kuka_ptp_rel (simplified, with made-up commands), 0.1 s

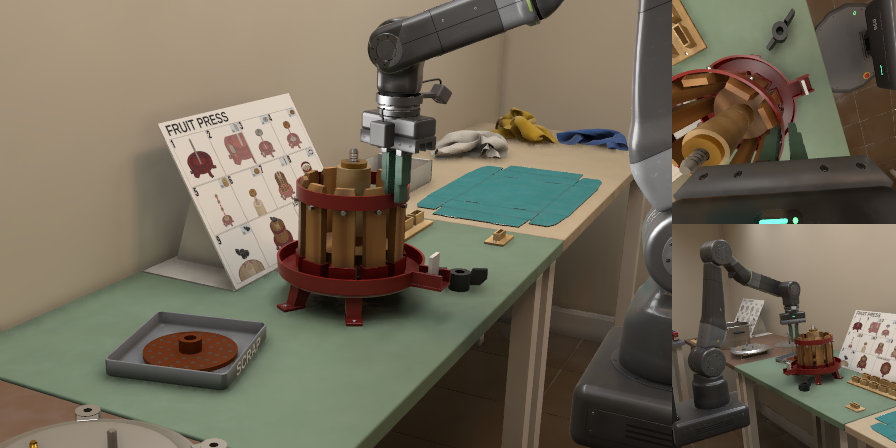R joints -11 20 92 0 68 -60, 483 15 193, 0 0 -100, -95 32 0, 12. Torso joints 378. Base. Camera -51 1274 542, 43 -86 -28, -89 -45 2

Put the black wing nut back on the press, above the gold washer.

PTP_REL {A1 0.04, A2 -0.37, A3 -0.46, A4 0.00, A5 0.82, A6 -0.04}
